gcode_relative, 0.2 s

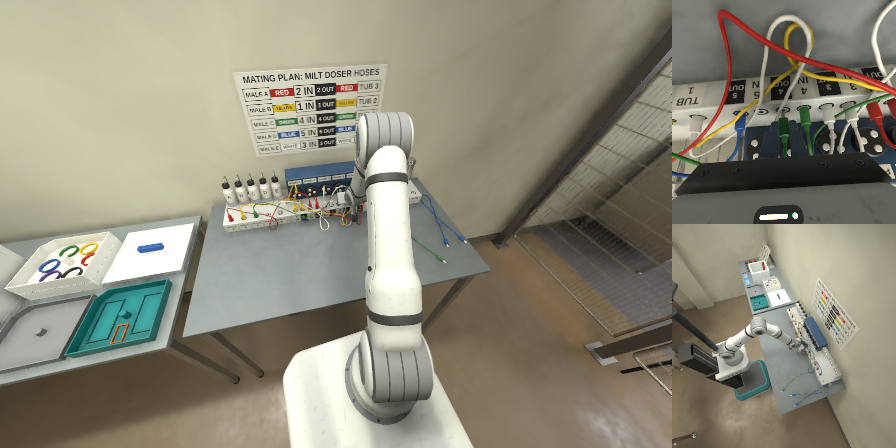R 726 -145 85, 72 -6 -69, 9 100 0, 13. Base. Head -17 47. Camera 0 127 747, 65 -20 -73, -29 -96 0

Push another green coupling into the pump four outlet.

G91 G1 X-0.4 Y0.2 Z-5.2 A0.0 B0.0 C0.0 S0.0
